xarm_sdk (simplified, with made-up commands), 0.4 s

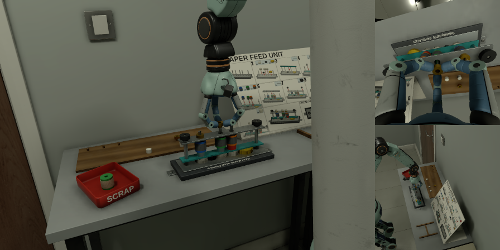R 402 65 109, 0 0 -100, 68 73 0, 17, tips 0 -17 132, 15 8 131, -14 8 132. Base. Camera -199 371 357, 89 -31 -34, -36 -93 -7
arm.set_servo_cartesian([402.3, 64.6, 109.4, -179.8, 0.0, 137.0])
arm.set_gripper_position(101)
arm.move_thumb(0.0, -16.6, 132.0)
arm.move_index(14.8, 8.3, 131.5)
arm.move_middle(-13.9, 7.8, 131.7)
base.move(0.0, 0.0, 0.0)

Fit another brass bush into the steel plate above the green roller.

arm.set_servo_cartesian([402.1, 65.3, 105.7, -179.8, 0.0, 137.0])
arm.set_gripper_position(10)
arm.move_thumb(0.0, -14.3, 130.8)
arm.move_index(11.4, 6.9, 129.5)
arm.move_middle(-10.8, 5.8, 129.6)
